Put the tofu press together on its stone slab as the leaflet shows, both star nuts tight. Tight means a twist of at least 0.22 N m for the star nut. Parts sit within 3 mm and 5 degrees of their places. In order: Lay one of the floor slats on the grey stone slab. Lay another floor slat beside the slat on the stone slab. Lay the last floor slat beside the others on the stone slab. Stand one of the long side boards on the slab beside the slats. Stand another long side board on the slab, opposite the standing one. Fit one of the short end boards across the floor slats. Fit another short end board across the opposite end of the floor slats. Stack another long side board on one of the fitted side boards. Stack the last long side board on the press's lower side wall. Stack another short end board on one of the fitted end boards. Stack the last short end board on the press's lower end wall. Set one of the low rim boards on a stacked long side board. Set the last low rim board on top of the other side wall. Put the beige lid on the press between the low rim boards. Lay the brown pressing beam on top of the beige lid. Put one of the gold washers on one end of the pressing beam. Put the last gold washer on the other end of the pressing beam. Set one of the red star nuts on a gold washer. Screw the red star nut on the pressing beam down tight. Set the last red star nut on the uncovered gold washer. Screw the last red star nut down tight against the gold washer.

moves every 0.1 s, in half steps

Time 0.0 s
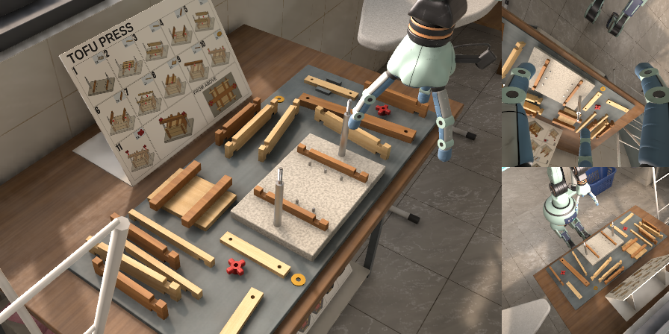C543 R563635424501600499448500414142t500418647i571541647m429541647e630561372

hold
B504498499
B514494495
B528488491
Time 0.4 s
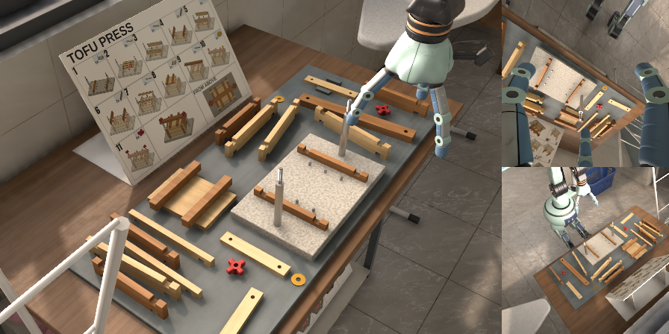C543 R561634427500600500447500415142t500418647i571541647m429541647e628561374

B540482487
B549478484
B553476483
B553477483
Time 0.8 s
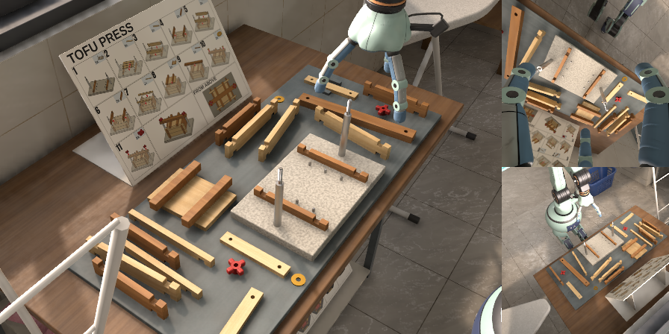C543 R550635451500600499443500418142t500418647i571541647m429541647e616561392

B548479484
B539483487
B527488491
B513494496
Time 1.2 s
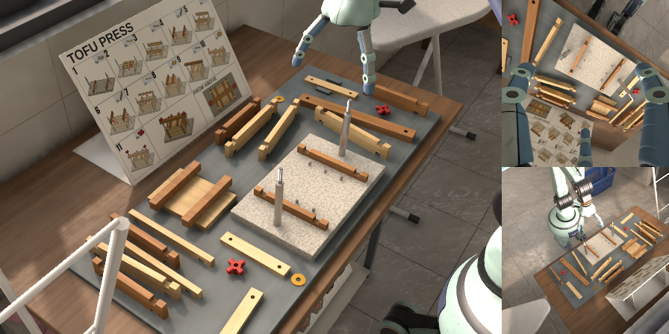C543 R543635468501600499441500420142t500418647i571541647m429541647e606561408

hold
hold
hold
hold
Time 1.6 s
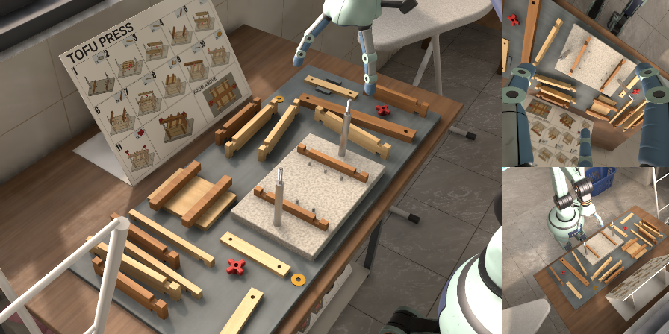C543 R544635467500600499441500420142t500418647i571541647m429541647e606561409

hold
hold
R486500480t500502500i498499500m502499500
R468500459t500512500i490494500m510494500
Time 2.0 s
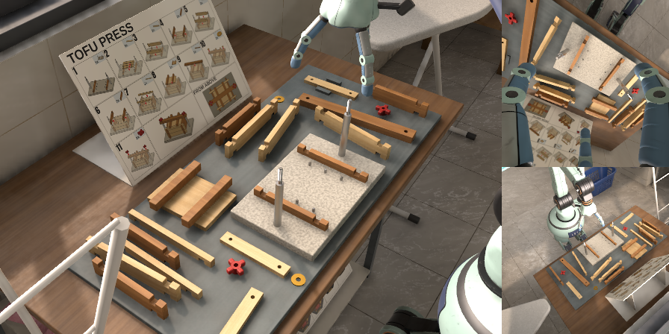C543 R541635464501600500441500420142t500420647i569540647m431540647e606561409

R447500433i490494500m510494500
R433500413t500510499i491495499m509495499
R424500402t500507499i491495499m509495499
R422500401497500501500t500506500i490495500m510495500
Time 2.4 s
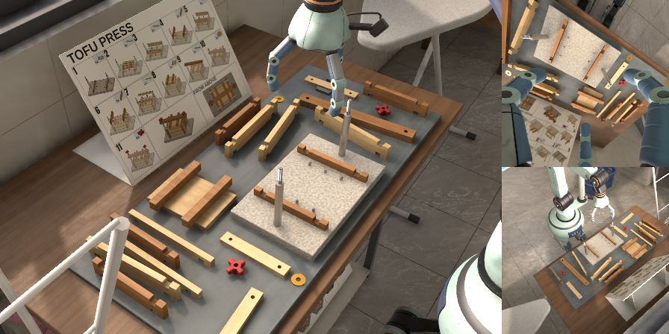C543 R527635446501600501441501420114t500434646i556532646m444532646e605561412

R423510399t500505500i489494500m511494500
R423522399t500506500i489494500m511494500
R427544405t500507500i490494500m510494500
R437566419t500508500i490494500m510494500
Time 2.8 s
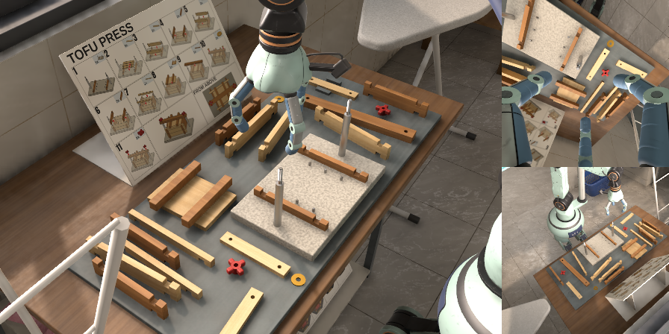C543 R511641425501600500441501420090t500442646i543525647m457525647e596562415

R449592434t500509500i490494500m510494500
R462610451t500509500i490494500m510494500
R477616469t500509500i490494500m510494500
R488614481t500512500i491495500m509495500
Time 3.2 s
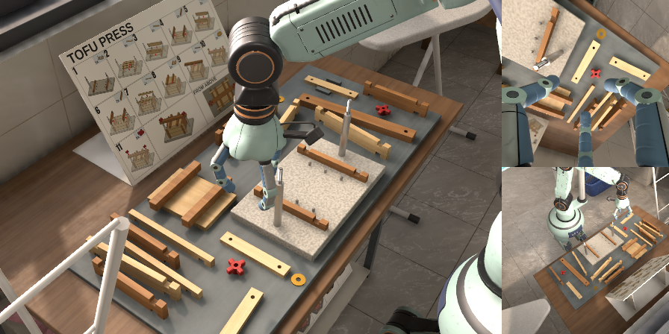C543 R503665416501600500441501420064t500453646i532518647m469518647e583566415

R496588492t500512500i496497500m504497500
R499560497t500512500i497498500m503498500
R500530500t500502500i496498499m504498499
R502510501499500502500t500509498i485491495m515491495
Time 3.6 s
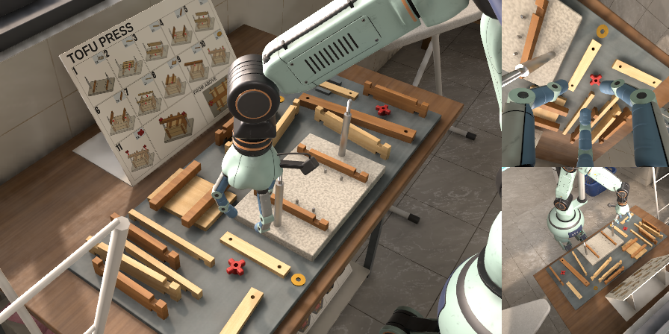C543 R503676415501600500441500420049t500464646i526515646m474515646e577569415

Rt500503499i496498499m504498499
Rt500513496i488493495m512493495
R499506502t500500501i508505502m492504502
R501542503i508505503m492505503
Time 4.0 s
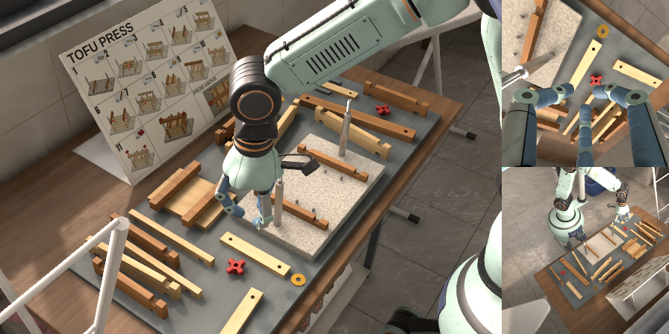C543 R503677415500600499441499420034t500472645i520512644m480511644e577569415

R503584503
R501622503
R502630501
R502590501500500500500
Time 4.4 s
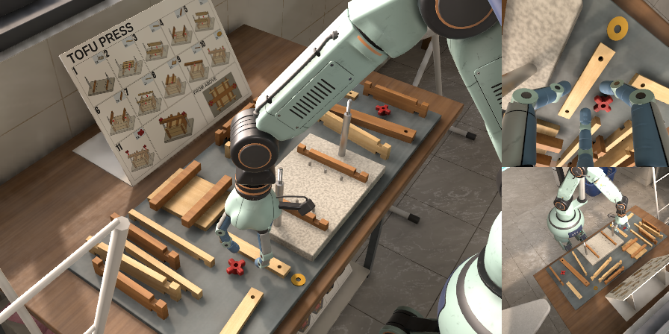C543 R503702416501600499441500420047t500469646i527516647m473516647e564576416

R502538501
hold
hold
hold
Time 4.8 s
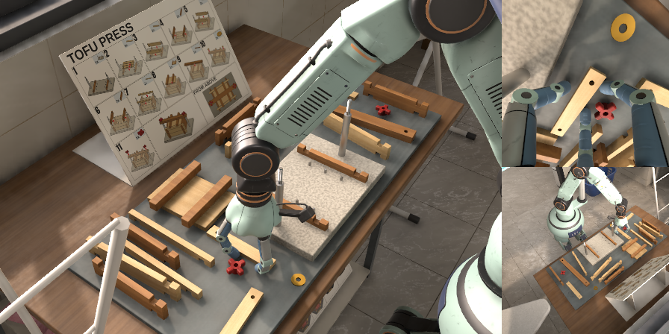C543 R503704416500600499441500420047t500469646i527516647m473516647e561577417

R500502500
R500486500
R499470497501504498500i501499500
R496464486500518500500
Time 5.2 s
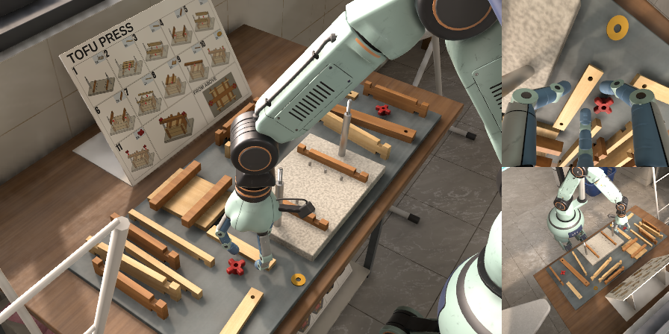C543 R503700415501600499438500421047t500469646i527515647m473516647e563576416

R493474472500534500500
R490482456500552500500
R487488447500564500500i500501500
R485492444500568500500
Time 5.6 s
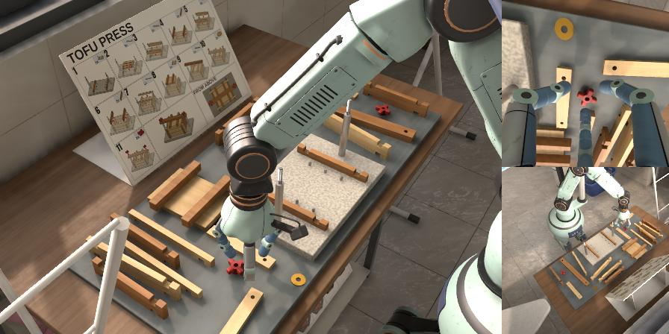C543 R501696406500600500412500453047t500469646i527515647m473516647e564575413

R485496444498570499500
R487498447498572499500
R487496447500574500500
R487496447500572500500
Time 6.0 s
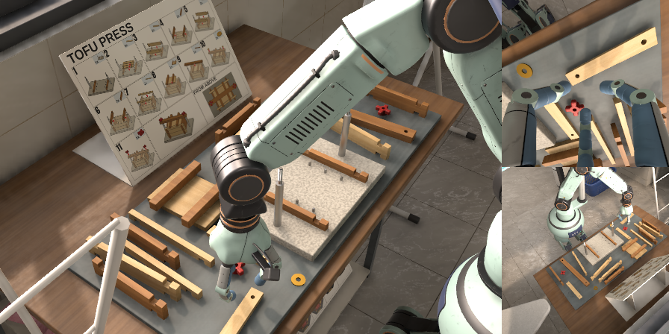C543 R498695394501600500400501505047t500469646i527516647m473516647e562576409

R487498445498570499500
R485502446498562499500
R488506454500552500500
R492514468499534502500
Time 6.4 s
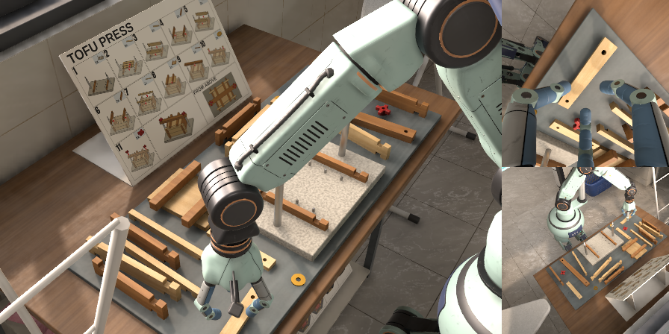C543 R495696383501600500411501546047t500469646i527516647m473516647e559578404

R497518484499518502500
R499512496498508499500
hold
hold
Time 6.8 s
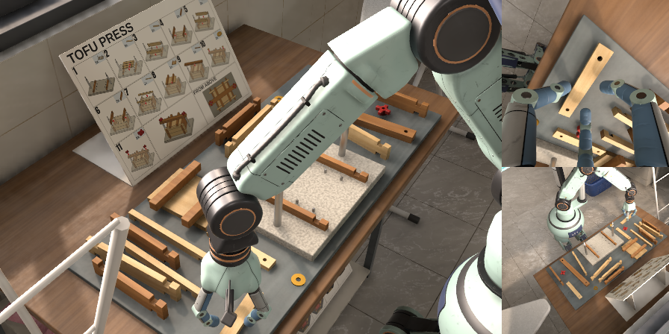C543 R495698382501600500414501551047t500469646i527516647m473516647e557580403

hold
R500514500
R502528501501500503500
R502530501
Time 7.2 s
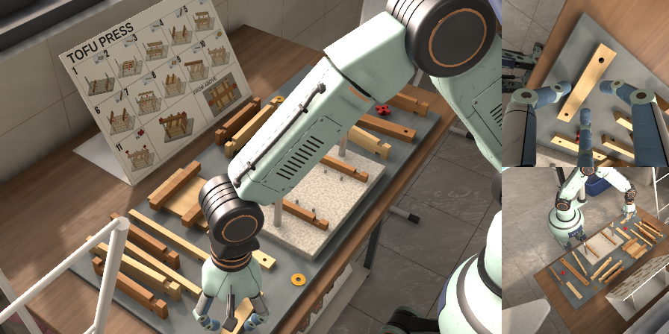C543 R495702382500600500414500551047t500469646i527516647m473516647e555581403

R502524501
hold
R500504500
hold
Ri499500500
Rt500504500i495498500m504497500
hold
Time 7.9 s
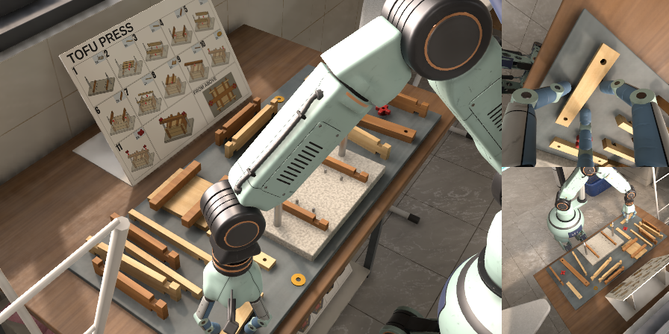C543 R495704382500600500414500551047t500469646i527515647m473516647e554582402

Rt500505500
Rt500504500i495497500m505497500
Rt500504500i496497500
Rt500505500i496497500
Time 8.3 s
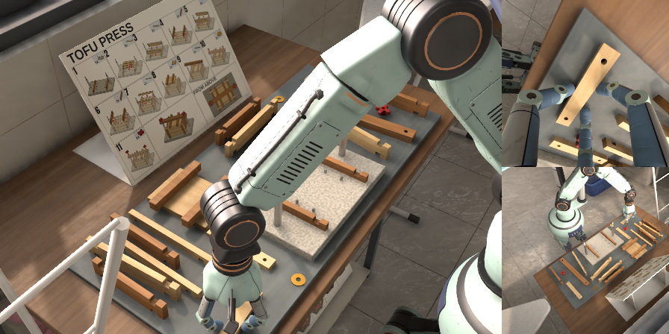C543 R495704383500600501414499551038t500474647i521513647m474515647e554582402

Rt500501500i499499499m502499499
Rt500502499i496497498m506497498
R501502498
R498482499t500503499i496497498m506496498
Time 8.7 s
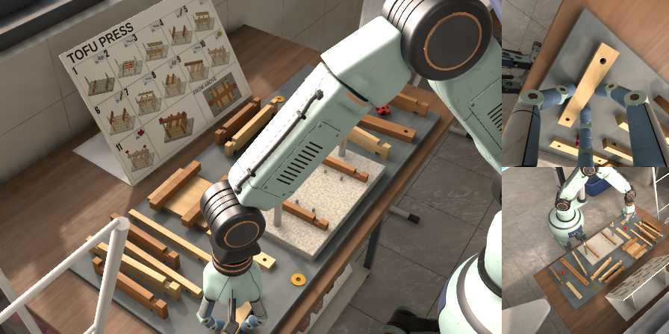C543 R495704382500600500414500551033t500476646i519512646m477514646e554582402

R495458507i497497499m502497499
R483438532
R468434561501502498500t500504499i499497500m499498501
R452450591
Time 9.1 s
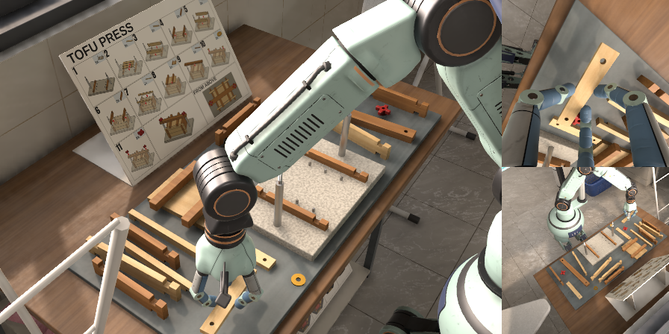C543 R491692389500600500414500552032t500475647i518512646m479513646e559578406

R444470612500504500500
R450488620500504500500
R459496625502504501500
R475500629502504501500
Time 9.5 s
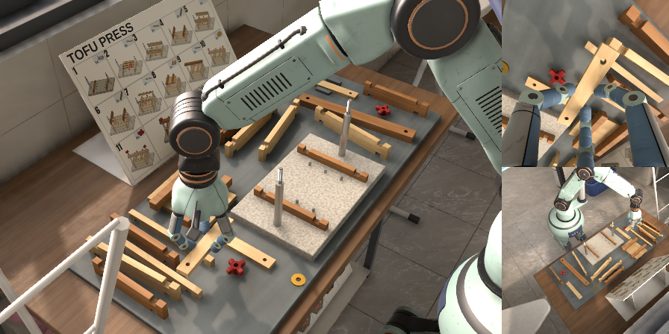C543 R481688415500600500416501554032t500475647i518512646m478513647e555582415

R495502632502504501500i500496499m500498499
R527500624502504501500
R557498617502504501500
R584498601502504501500
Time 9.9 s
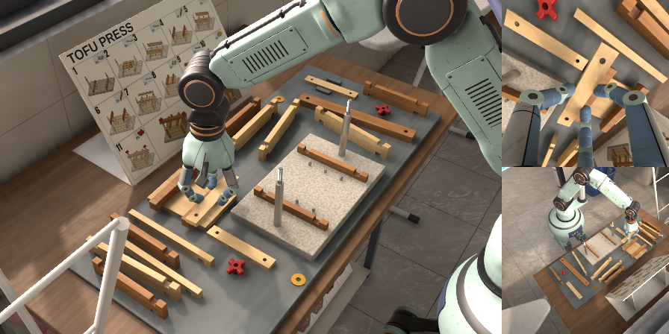C543 R486688442500600499417500556032t500475647i518511646m478513646e558581425

R598500583503504499500
R611500570
R616500561501502498500
R611504551501504498500
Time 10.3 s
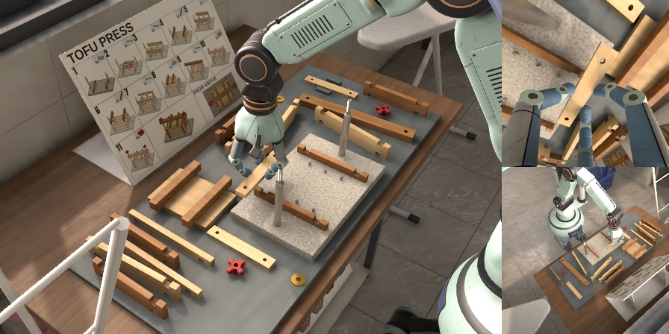C543 R509688458500600500419500558032t500475647i518511646m479513646e572574428

R598512542
R569522528
R533528514
R511520504
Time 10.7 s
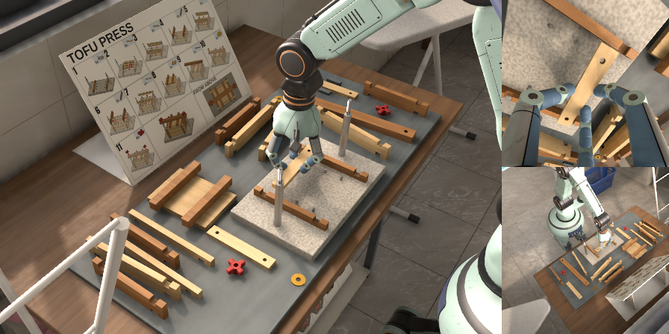C543 R524692464500600500419500559032t500475647i518511646m479513646e578571429

hold
hold
hold
R499500497500506500500
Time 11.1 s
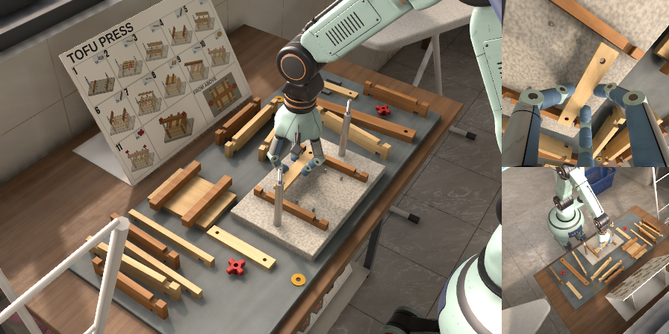C543 R525693464501600500419500559032t500475647i518511646m479513646e577571429

R499504496500508500500
R499512496
R499518497498502499500
R500512500
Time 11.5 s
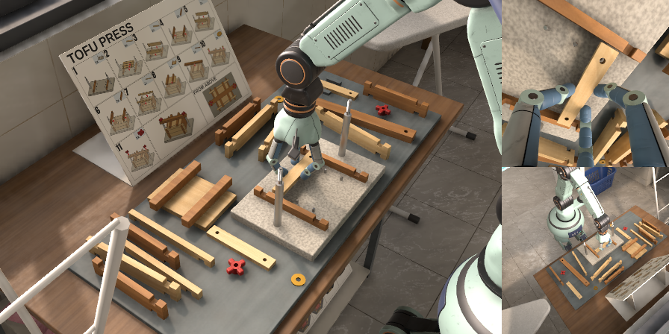C543 R525695463501600499422501562032t500475647i518511646m479513646e576572430

hold
hold
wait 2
R499502502
R499504502
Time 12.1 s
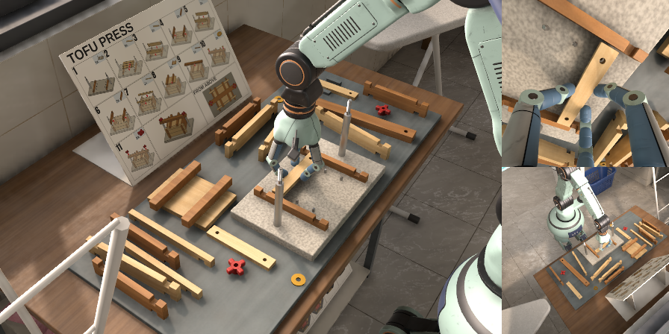C543 R525696464501600499422501562032t500475647i518511646m479513646e576573430

R500506500499500502500
R500508500
R500508500
R500508500
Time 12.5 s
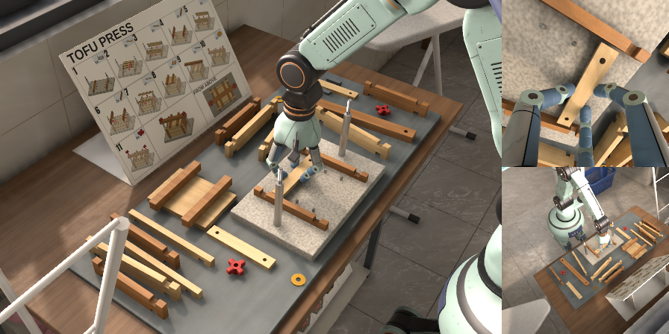C543 R525698464500600499422501562032t500475647i518511646m479513646e575573431

hold
hold
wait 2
Rt500503499i500498500
Rt500501500i500499500m500499500
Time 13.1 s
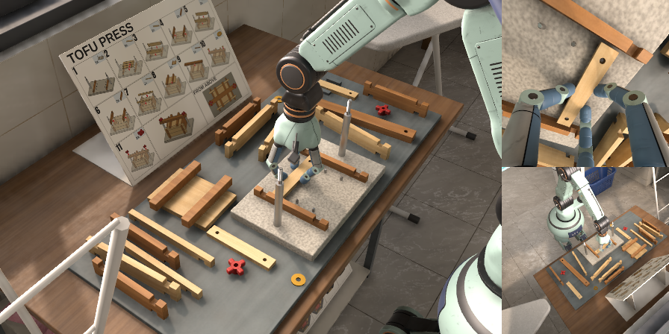C543 R525698464500600499422501562032t500475647i518511646m479513646e575573431

Rt500499500i501501500m499501500
Rt500497500i503502500m497502500
Rt500495500i505502500m495503500
Rt500495499i507504500m494503500
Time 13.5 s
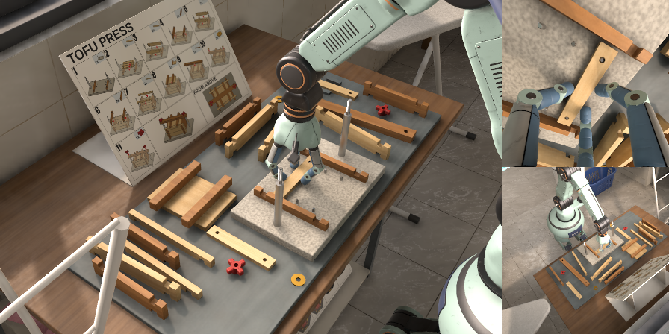C543 R525698464500600499422501562038t500472647i521513646m476514646e575573431

Ri506503500m497501500
Rt500499500m499500501
R497498501
R497486501500502500500
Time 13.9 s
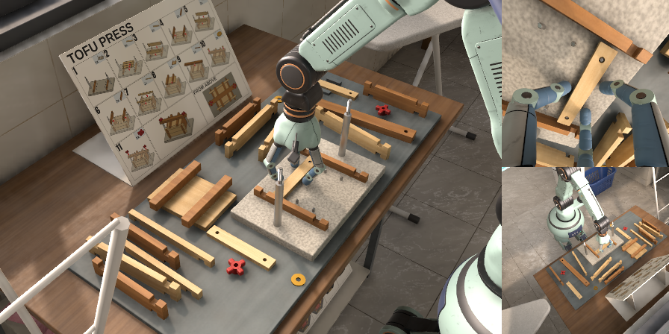C543 R525698464500600499422501562046t500469647i526516646m473516647e575573431

R496474499500508500500
R485474499500520500500
R475482500500534500500
R462490500500552500500
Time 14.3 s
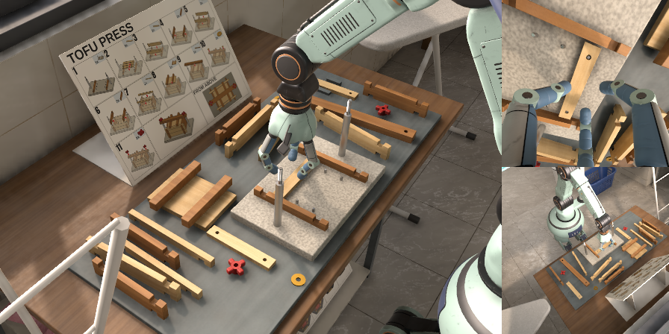C543 R522693464500600499432501574046t500469647i527516646m473516647e576572430

R456494498500564500500
R455498495500568500500
R455498495500572500500
R457500496500572500500
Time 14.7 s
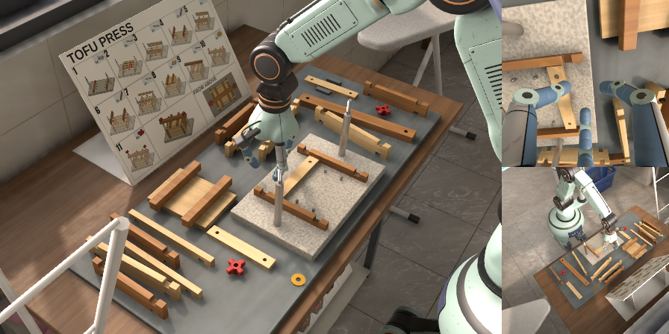C543 R512692463500600499477501597046t500469647i527516646m473516647e571575431

R458502494500570500500
R456502491500574500500
R455502489500572500500
R452502481499572502500
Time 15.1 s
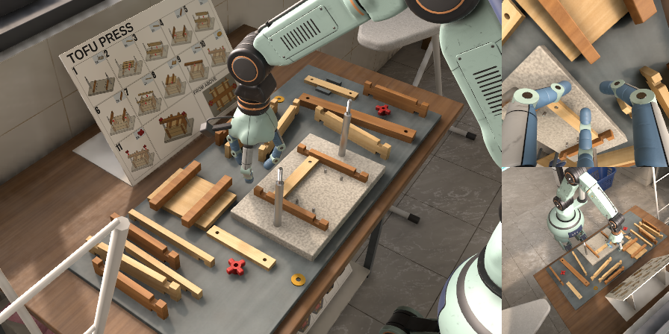C543 R502692462501600500530500595046t500469647i527516646m473516647e565579431

R448504472499566502500
R451504445500542500500
R459504416500518500500
R483504395
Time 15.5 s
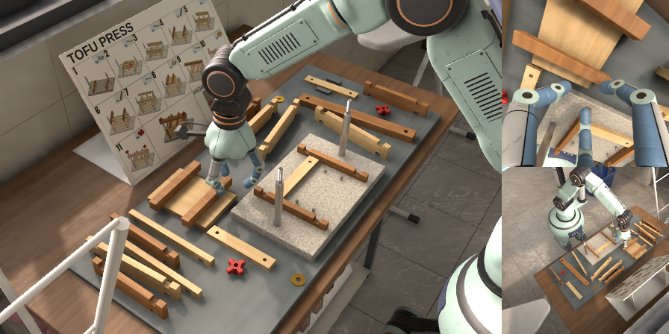C543 R492693450501600500560500580046t500469647i527516646m473516647e559582428

R508504384
R524506394
R526512412
R520518443
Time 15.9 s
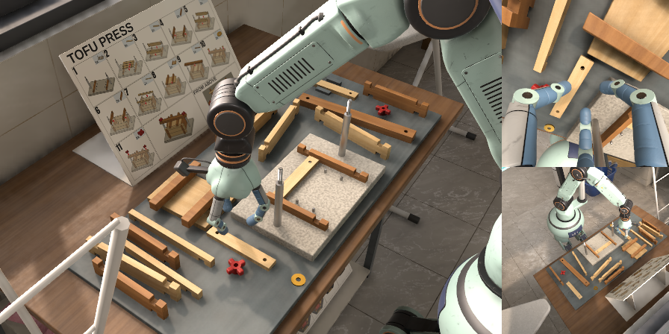C543 R495695427500600500560500580046t500469647i527516646m473516647e562578420

R510520472
R503514491
hold
hold
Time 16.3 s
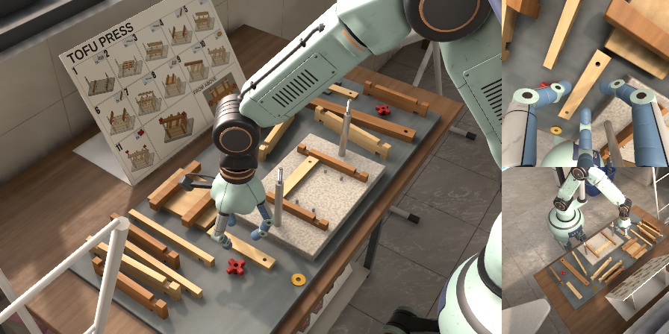C543 R497698424500600500560500580046t500469647i527516646m473516647e561578419

hold
R502514501
R502528501
R502528501
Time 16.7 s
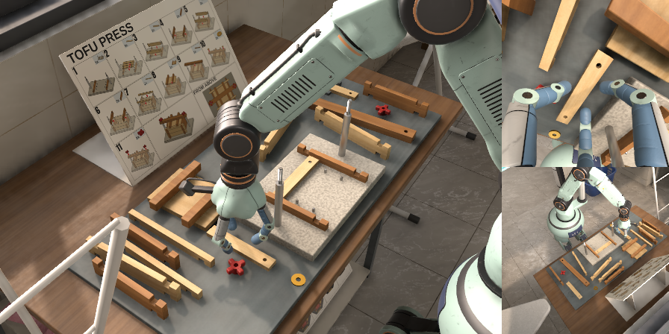C543 R497702424501600500560500580046t500469647i527516646m473516647e560579419

R502522501
hold
R500504500
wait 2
Rt500506500i496498500m504497500
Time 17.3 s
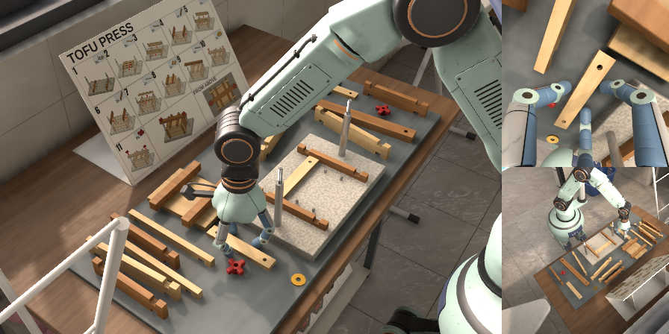C543 R497704424501600500560500580046t500469647i527516646m473515647e558580419

hold
Rt500506500i496498500m505497500
Rt500506500i496498501m505497500
Rt500506499i496497500m506497499
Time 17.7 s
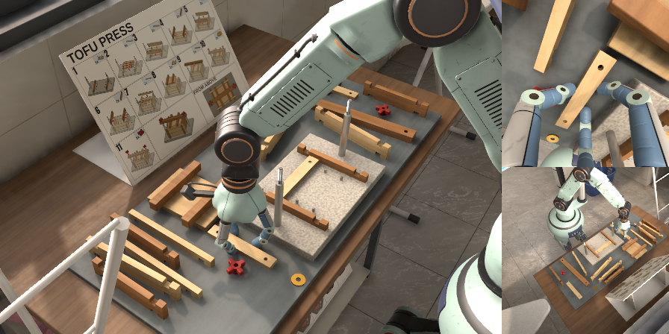C543 R497703424501600500560500580037t500476647i522514647m475515648e558580419

Rt500501499i500499500m506496499
hold
Rm506496499
Rm506496499
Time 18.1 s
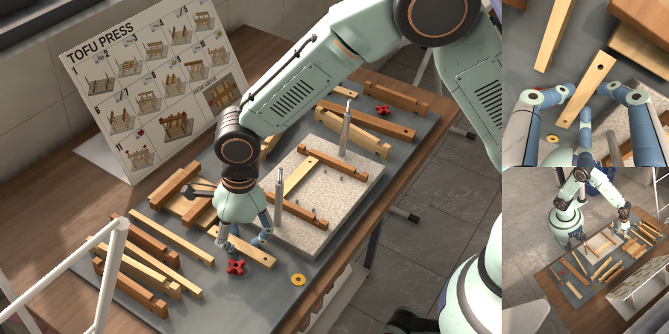C543 R497703424501600500560500580036t500476647i522514647m476514647e558580419

Rt500501500
Rt500501500m506496499
Rm506496499
Rm506496499
Rt500501500
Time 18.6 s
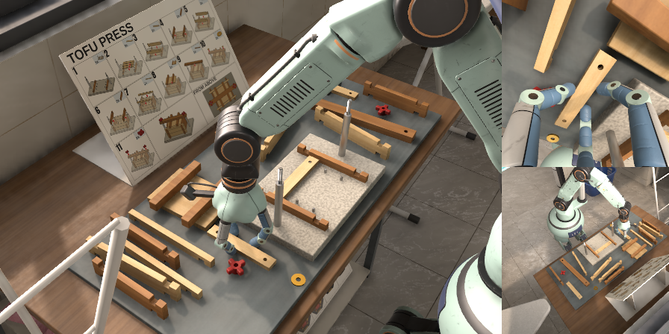C543 R497703424501600500560500580035t500475647i522513647m478513648e558580419

Rm507496499
hold
Rt500504498i496497498m506496497
Rt500505498i495497498m507496497
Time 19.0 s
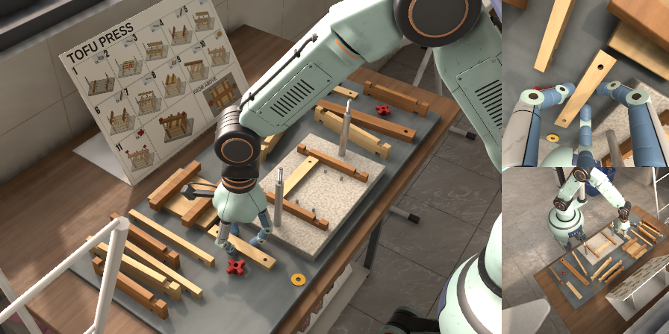C543 R497703424501600500560500580034t500475647i522513646m480512648e558580419

R497492501t500505498m505496497
R500470500m502497499
R502438501i499497500
R501404503i500497500m500496500
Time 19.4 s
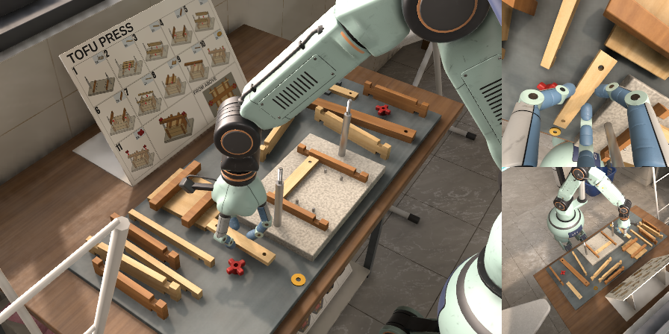C543 R497697424500600500560500580030t500476647i519513646m483512646e562577419

R506382508
R511376512
R520376522501490498500
R531382532501472498500
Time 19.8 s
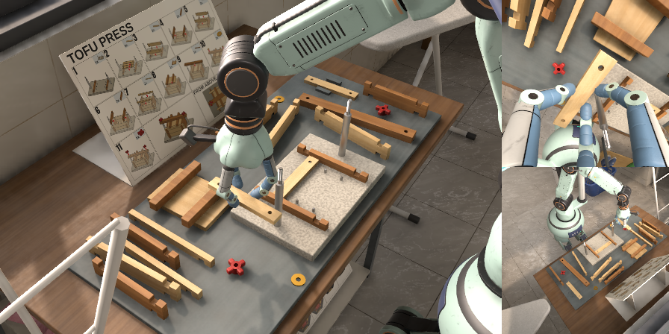C543 R500671426500600500557500582030t500475647i519512646m483511647e576569417

R545394547501454498500
R561420561501440498500
R572454574501432498500
R579490578501428498500
